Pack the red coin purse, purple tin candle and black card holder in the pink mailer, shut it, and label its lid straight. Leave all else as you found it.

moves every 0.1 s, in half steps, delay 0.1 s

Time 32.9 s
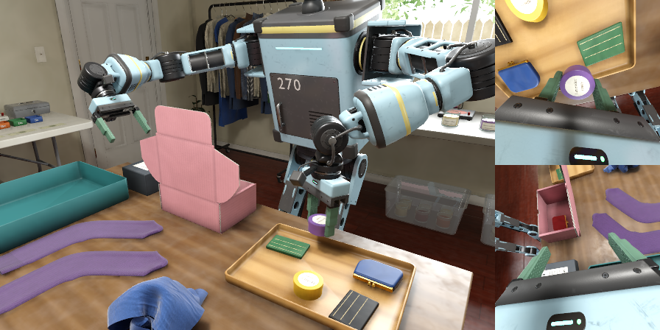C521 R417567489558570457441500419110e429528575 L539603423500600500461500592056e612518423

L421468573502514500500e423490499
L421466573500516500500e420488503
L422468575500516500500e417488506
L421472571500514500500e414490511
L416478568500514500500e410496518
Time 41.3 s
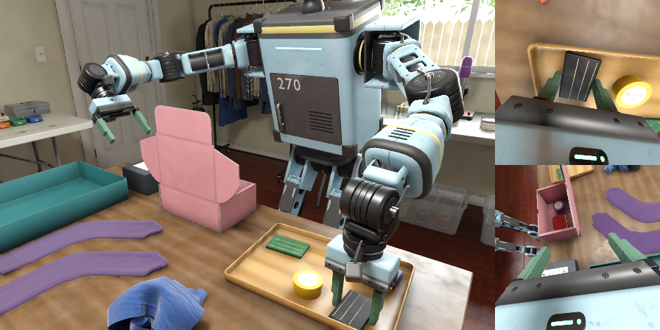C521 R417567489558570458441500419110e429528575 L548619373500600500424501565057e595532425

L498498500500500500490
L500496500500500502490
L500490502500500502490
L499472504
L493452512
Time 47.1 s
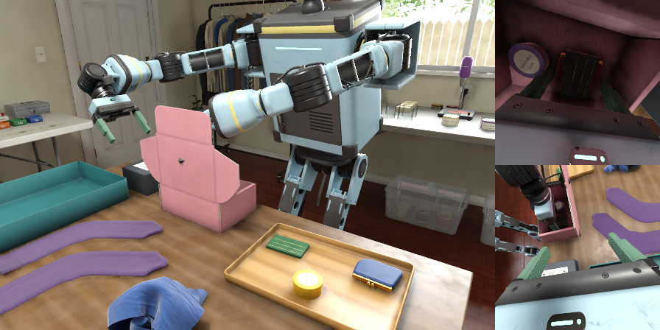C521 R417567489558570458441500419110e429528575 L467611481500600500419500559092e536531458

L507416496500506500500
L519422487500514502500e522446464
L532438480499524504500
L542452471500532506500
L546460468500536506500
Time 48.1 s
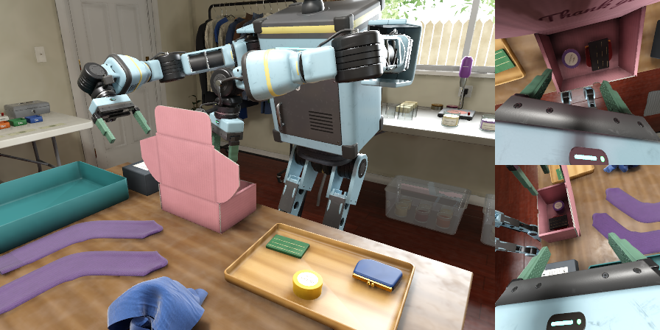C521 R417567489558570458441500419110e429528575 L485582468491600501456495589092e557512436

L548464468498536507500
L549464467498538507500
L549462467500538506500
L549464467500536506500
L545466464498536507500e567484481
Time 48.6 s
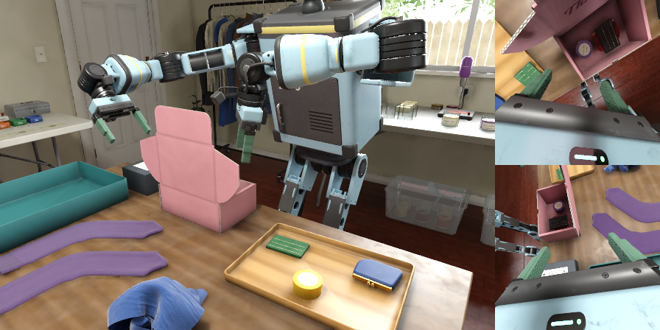C521 R417567489558570458441500419110e429528575 L498572459485599504489494599092e575507428

L531468459498536507500
R500500500 L515472453500538506500
R503504497 L496476443500538506500
R507510494 L483482438498538507500
R512516491 L475488440498536507500
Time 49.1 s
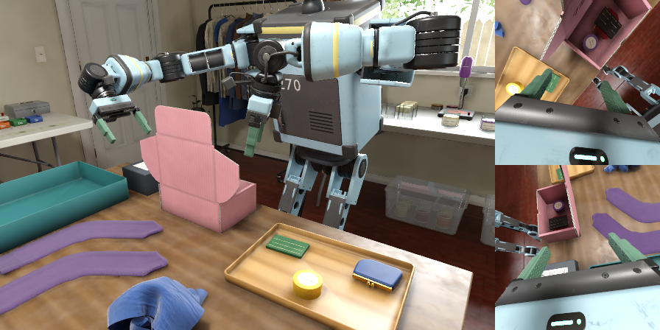C521 R418568488558570458441500420110e429528576 L503565447481598509524496597092e588505424

R516520488 L474494447498536507500
R516518490 L470504454498536507500e482508502
R510512491 L470510462498534507500
R505506497 L475510473497528505500
L484508483499520504500
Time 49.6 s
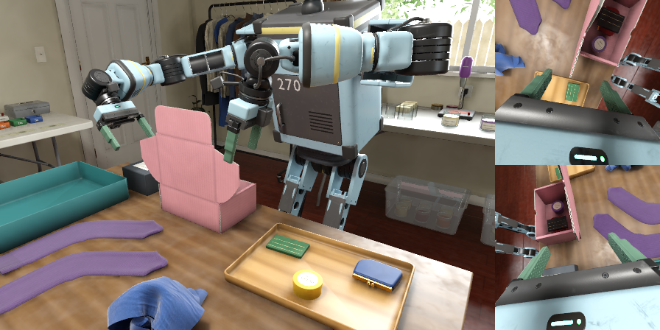C521 R421572486558570458441500420110e430531575 L495565434480597514554499584092e585508424

L492504492
hold
L500500500498500500500
L500500500
R500502498500500500460 L498502500500500500460
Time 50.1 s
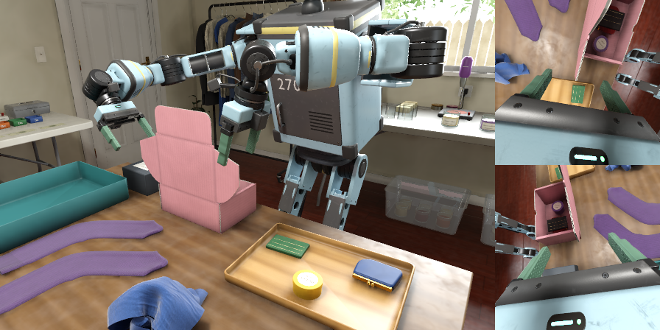C521 R421572486558570458441500419110e430531575 L494566433479597515559500581092e583509425

R509508494500500500460 L497512503500500500460
R517516487500500500460 L495526505500500500460
R524524482500500500460 L493536506500500500460
R528526479500500500460 L491540506500500500460
R524524482500500500460 L491538506500500500460
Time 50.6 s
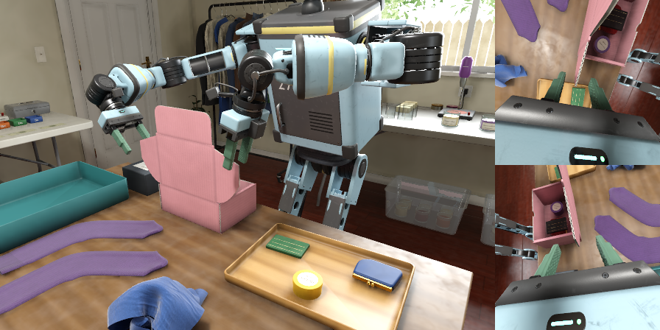C521 R425576483558570458441500419060e430533574 L493571434479597515559500581037e581512425

R521518486500498500460 L493532506500500500470
R513510493500498500462 L497518503
R505504497
hold
hold
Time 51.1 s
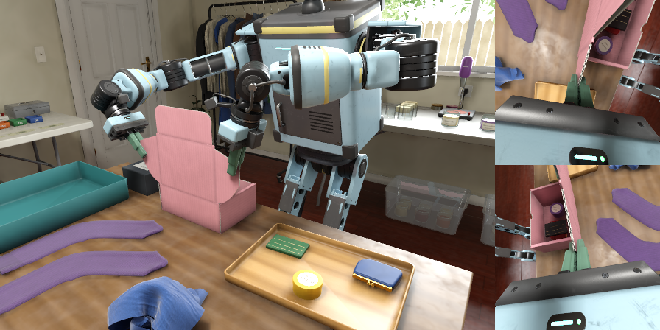C521 R429579480558570458441500419002e431535572 L492576435479597515559500581002e580515425

hold
R500502502500508500500e496494516 L501508504500492500500e502494500
R503502505500518500500 L502508508500484500500
R506502509500526500500 L505508511500474500500
R509502512500532500500 L506508515502466500500
R511502512500536500500 L506508517502462500500
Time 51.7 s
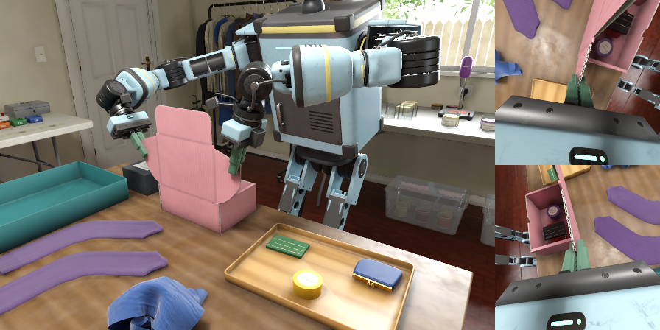C521 R430579481553570451432500426002e430534579 L492576436477597512550501587002e581513425

R513502511502538500500 L505508519502462500500
R513502511502538500500 L504508517502462500500
R515500509502538500500 L502506518503462497500
R515500509502538501500e497478538 L502506518503462497500e494490501
R514500507502536501500e497474530 L501508520501462498500e492488502
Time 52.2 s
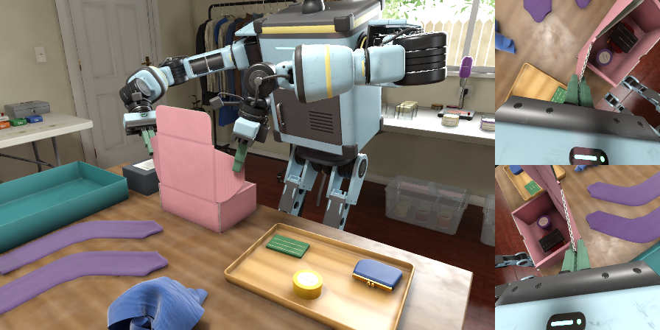C521 R434579485533569436411500454002e429533595 L494576440474596504518501598002e583512425

R516500504502536501500 L501508520501462498500e488492503
R517500504502536501500 L499508519503462497500e486496503
R519502503502536501500 L499508519503462497500
R518502500502536500500 L496508517503462497500
R518502498502536500500 L496508517503462497500
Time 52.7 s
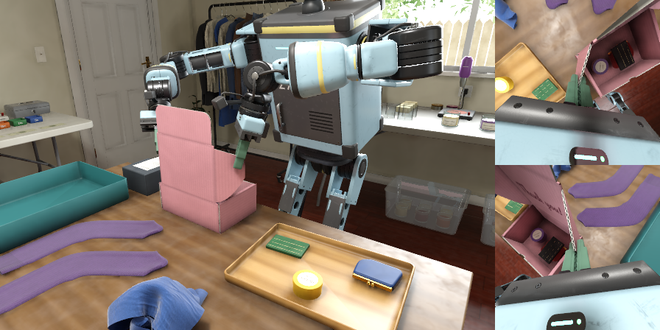C521 R438579486509569429401500487002e428529601 L494576445473596495483501599002e581510425

R520502497502536500500 L494508518503462497500
R519502495502536501500 L494508518503462497500
R519502493502534500500 L494508516503462497500
R518504491502534500500 L492508516503462497500
R520504491502536500500e502522452 L491508515503462497500e468496512
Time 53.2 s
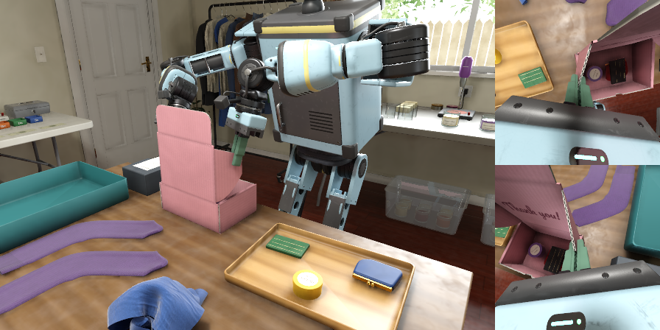C521 R443578486484569430402500522002e429534598 L492576449476596486450500587002e575509427

R520504491502534501500 L491510515502464500500e468496512
R520506491499534502500 L492510516500464500500
R521510493495532503500 L494512518499464502500
R521512495491530506500 L496516517496466507500
R522516499486526510500 L501520520490472511500
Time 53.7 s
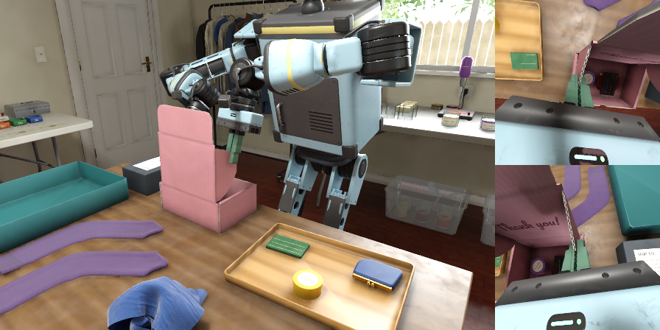C521 R447579485460566437416500554002e431542586 L489576453480595476424501565002e567508430

R521520501481520513500 L505524521485478514500
R518524506477510516500 L509528520481486515500
R515526511476502518500e518536514 L513532519478492518500e480514511
R513528511476498520500e517532520 L513534519476496518500e477518514
R511530512475498523500e519534520 L515536517473500517500e473526517
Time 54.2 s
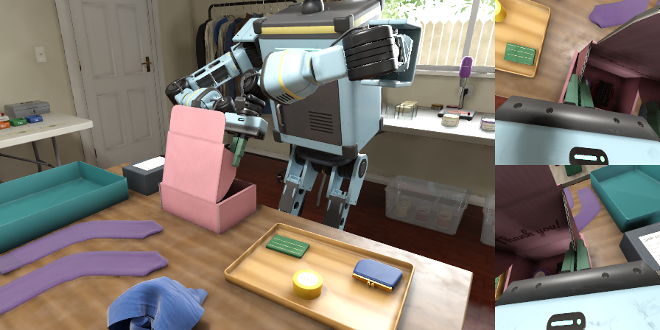C521 R452583486441545433426504567002e437554584 L491580458470584455414497551002e561510433

R511532510475498523500 L512538516473500517500e468534520
R510530508476498520500 L512538514473500517500e467536523
R508526506480498517500 L509532512479500514500e470532522
R507520504488498511500 L506524509485500508500
R504512501495500505500 L501516506
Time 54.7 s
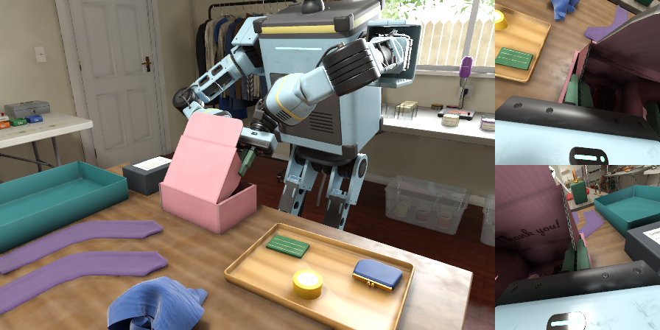C521 R454590489436514425425506566002e442563588 L494588462455562436415493552002e554518438

L500510502
hold
R502504500
L500508502501500496540
L500506502501500496540
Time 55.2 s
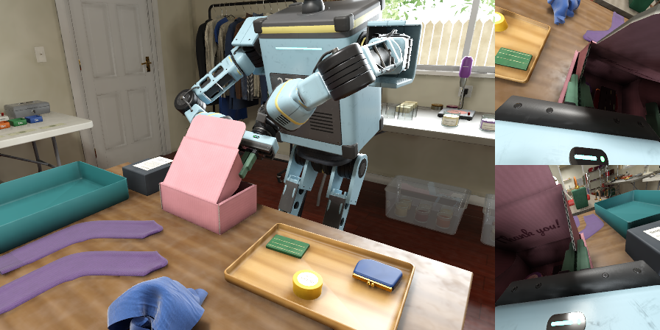C521 R454591489435510425425507566002e443564588 L494589463454559434415492552002e553520439

L500502500501500496540
L500498500501500498527
R498504500502500500500
hold
hold
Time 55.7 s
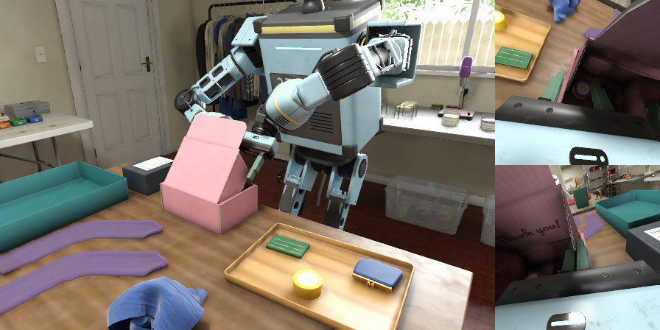C521 R455591489436510424424506565002e443564589 L494589463455560434415493552050e552520439

L502498501
R496504501 L506494507500502498500
R498504500502500500500 L520480522497506497500
R498504500502498501500 L531466532496510493500e496476501
R496504501505496503500 L535462526497516488500e507462494
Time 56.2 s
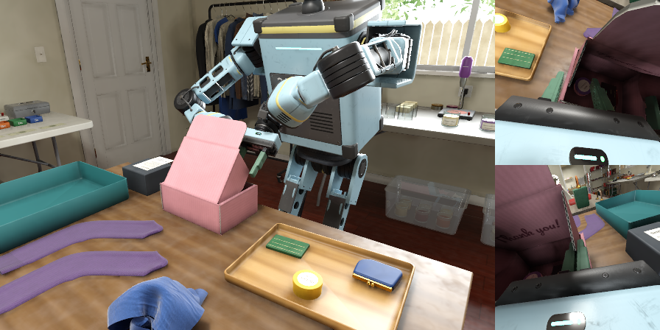C521 R454591490436510424424506564002e443564589 L497586466454560435416496555050e552519439

R497504503505494503500 L535464510499522486500e523454484
R495504503505494503500 L530472488500528484500e546448470
R495506503505494503500 L524482471503530479500e563446464
R497504503505494503500 L520482464503530479500e574442465
R497504503 L522482464503530479500e581444468
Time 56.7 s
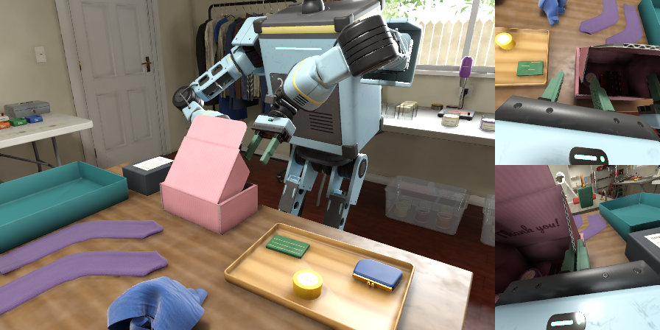C521 R454591490441510420420501560002e441562591 L505579464450568446432508572050e561507434

L520480464503532479500e581446476
L517480467505532478500e576446483
R498504500502500500500 L503472472503530479500
L494464477503530479500
L489458480503532479500
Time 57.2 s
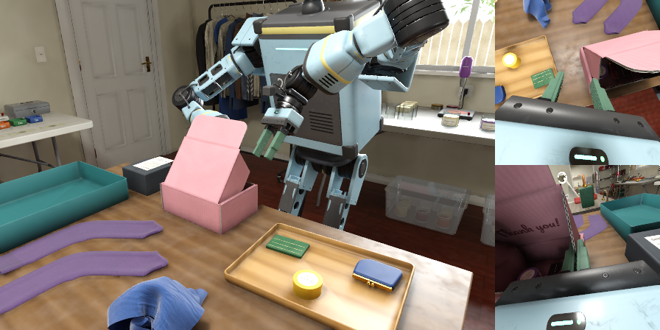C521 R454591490441510420419501559002e441561592 L509573456452579462458517589050e580492428

L489460482503532479500
L487460483503532479500
L487458483503532479500e516454517
L486460485503532479500e508460516
L483464488503532479500
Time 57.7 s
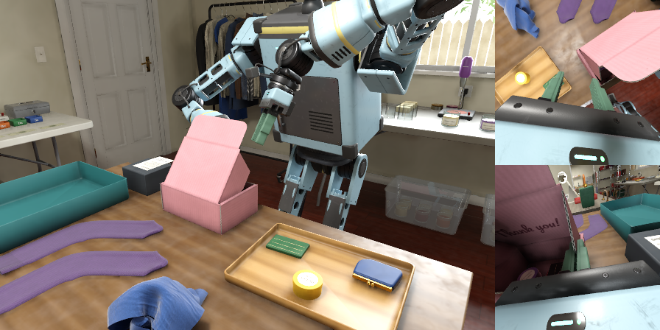C521 R454591490442510419419501559002e441561592 L506561451460589478489519597050e589479431

L477476500503532479500
L469484510503532479500
L463490517503532479500
R498504500 L460496522503532479500
L459498525503532479500
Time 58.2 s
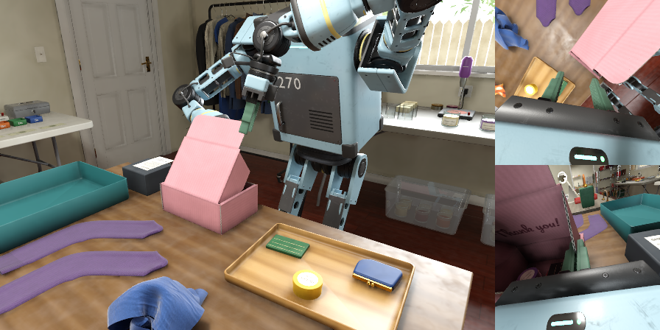C521 R454591490442510419419500559002e441560592 L498556452474596491521515597050e583476434

L459498525503530479500
L458498523503530479500
L458498523503532479500
L457498525501530481500e430514532
L454500530502526483500e429512538
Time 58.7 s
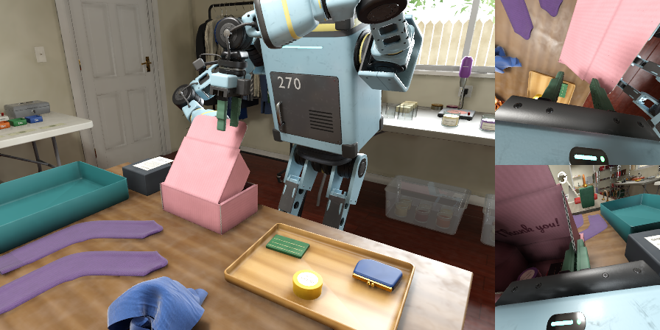C521 R454591490442510419419500559002e441560592 L487555459493600499550505587050e565481439

L450504539501516489500
R498504500504500499500 L442506549501508496500
L439514554500504498500
L442514556e440518550
L453510545e455510544
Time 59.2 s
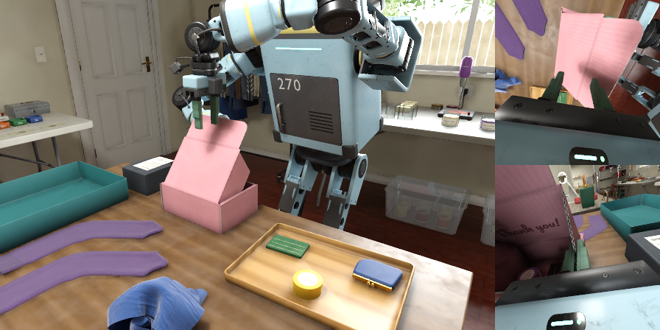C521 R454591490442510419419500559002e441561592 L472557471500600500559500580050e547486450

L468508529
R498504500 L483504513
hold
hold
hold
L500500500
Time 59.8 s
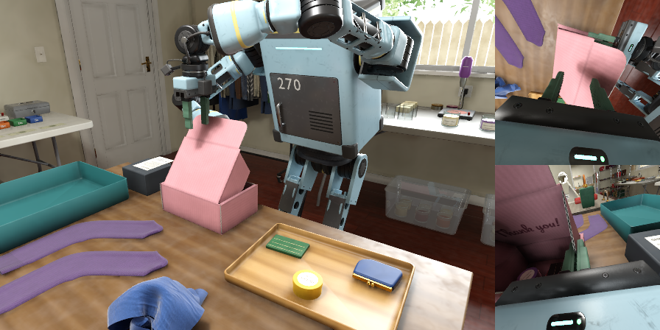C521 R454591490442510419419500559002e441561592 L467559477500600500559500581050e540488457

hold
L507508504
L517516510500502500500
L522526515
L521530519500502500500
L519538518500502498500
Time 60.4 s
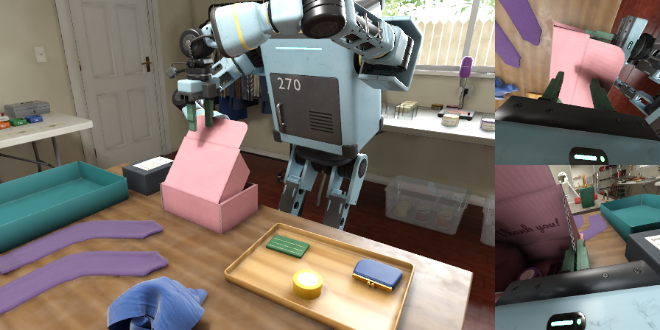C521 R454591490442510419419500559002e441561592 L469561479499600500560501580050e541488455

L516546517
L513548511e494516500
L507546504e492516502
L501540496e492518502
L495536489
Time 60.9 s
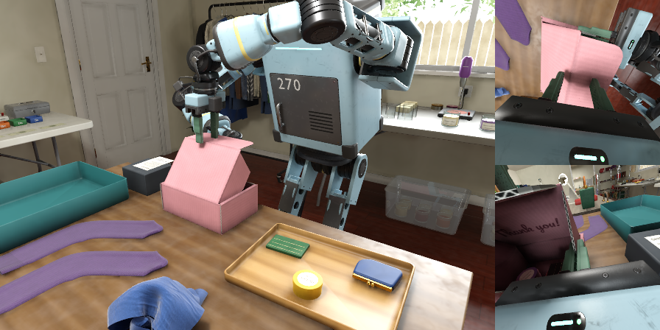C521 R454591490442508419419500559002e441561592 L472571482499600500560500580050e541491455

L492532485
L490528484
L490530484
L492528484
L493522487
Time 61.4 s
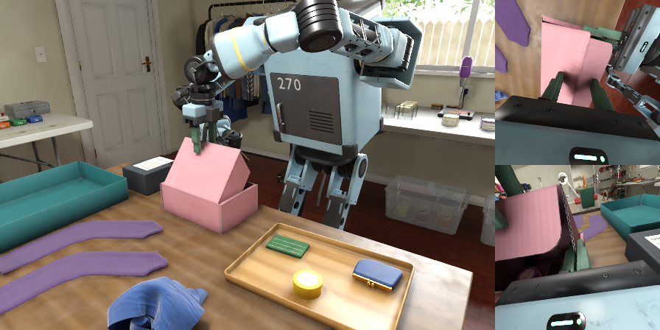C521 R454591490442509419419500559002e441561592 L470577480500600500560500580051e539496455

L495520489
L496516493
hold
hold
L500508498500500500497
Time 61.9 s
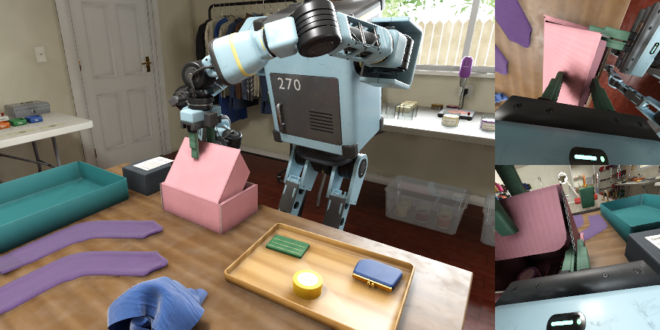C521 R454591490442510419419500559002e441561592 L469580478500600500561500580051e538498455

R498502500504500499512 L500508498500500500503
hold
hold
L500504500500500500497
R500500500
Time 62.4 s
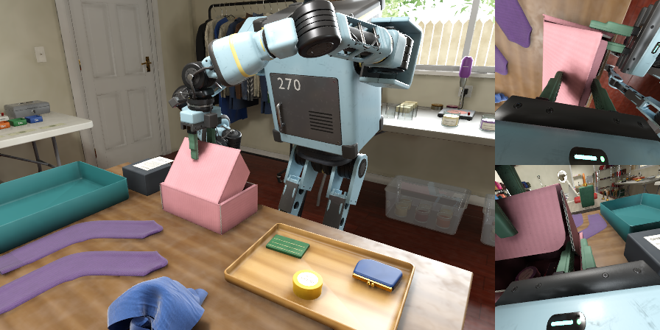C521 R453591491442511419419500559014e441561592 L469580478500600500561500580054e538498455

hold
hold
R503500503
R509498510 L500504502
R522496530 L502506501
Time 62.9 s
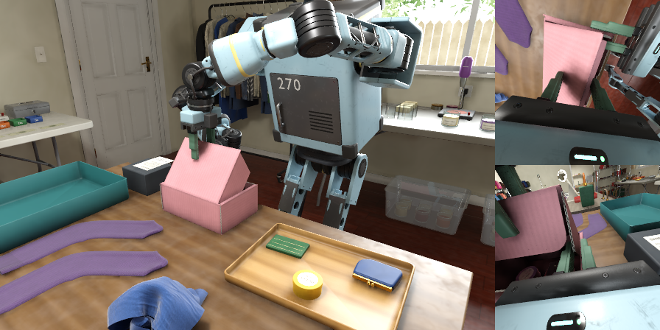C521 R454591491442511420419500559014e441561592 L469580478500600499561501580052e538498455

R535494549500500502500
R531494558504500507500e502500533 L503508503497500503500
R518494555510498514500e496490532 L503514505489500507500
R497494546516498521500e489480532 L506520509483500513500
R481496538519498528500 L509526512477500516500
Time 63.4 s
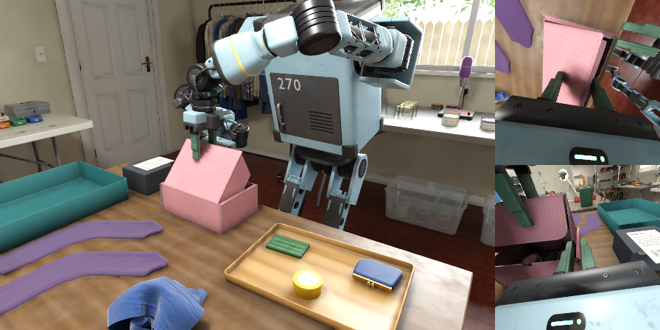C521 R460589504442511420419491558014e441560600 L470582479496600494560507579052e538497455

R472496536522498532500 L512532514474500519500
R472498536522496532500 L511534512474500519500
R471498534522496532500 L509532510476500518500e483498525
R473498533522496532500 L508532508476500518500e483516516
R473496533522498532500 L506528507481500513500e486520512
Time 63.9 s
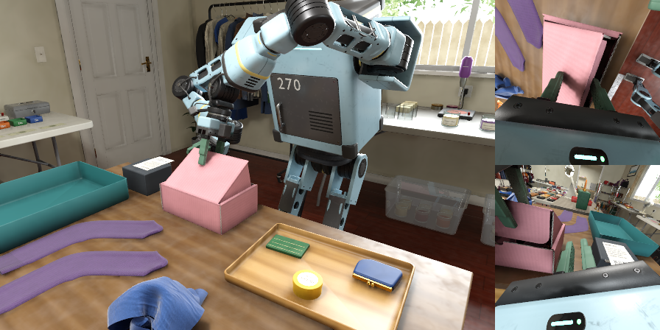C521 R453588514441510420425457550014e438553609 L472589482478593471556537574052e535491461

R475498533521498528500 L505522505486500510500e489520507
R484498518513498517500 L502510501493500506500e495512503
R494500508 Le498506500
hold
R500502500 L500502500
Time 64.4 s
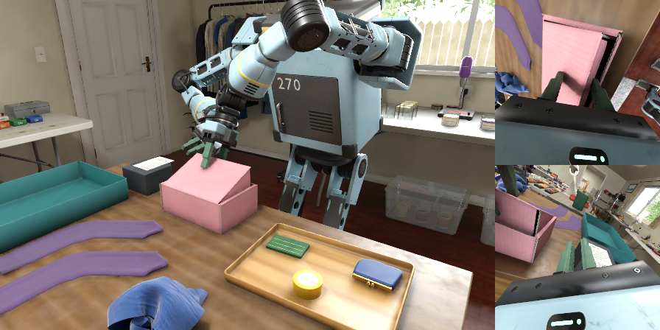C521 R449588519440510420433439543014e437547615 L473593483471588463554547570052e533495463

hold
hold
R489498513509500512522 L503502503507500494519e506518482
R478498528519498526500 L506504507514500488500e513532468
R472498536522496532500 L506504509521500484500
R474496535522496532500 L507500511526500481500
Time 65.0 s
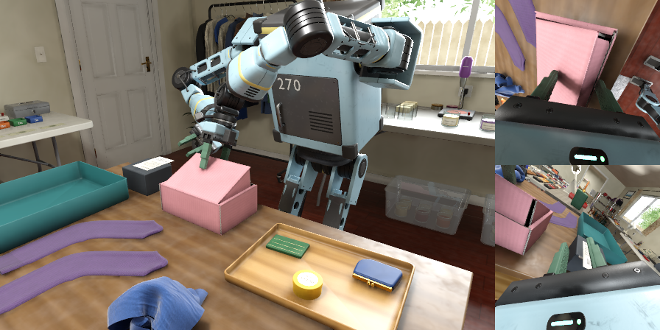C521 R446588523440510421441428536036e437545618 L474593484476592469556539573071e535498460

R474496535522498532500 L507504511528500479500
R474496535522498532500 L506506509528500479500
R471498534524496531500 L506508507528500481500
R471498534522496532500 L503512505524500482500
R473498533522496532500 L503522505519500485500
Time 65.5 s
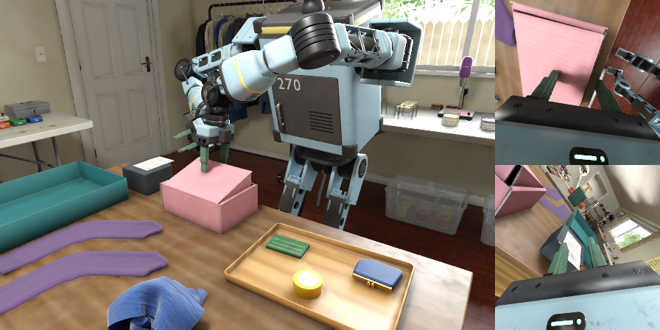C521 R438587532440509421464408517036e438537627 L476594486494600492560510579071e538505454

R477502532522498532500 L503528503512500491500
R483512523522498530500e500488508 L502526501507500496500
R489522513521496528500 L502522501
R495522505516498523500 L500518500
R499518502510500516500 L500514500
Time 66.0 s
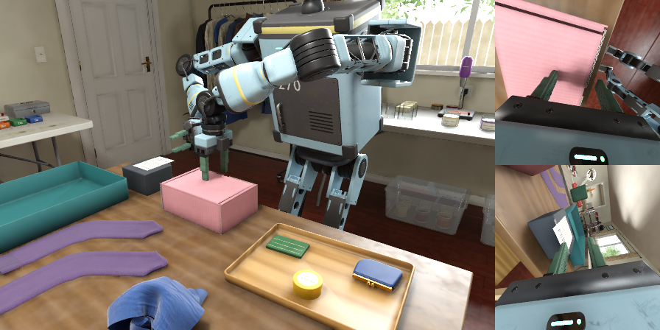C521 R434589538440508421491400497036e439533632 L476599487500600500561500580071e538512453

R500512500 Le497500505
hold
hold
hold
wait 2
R498500499
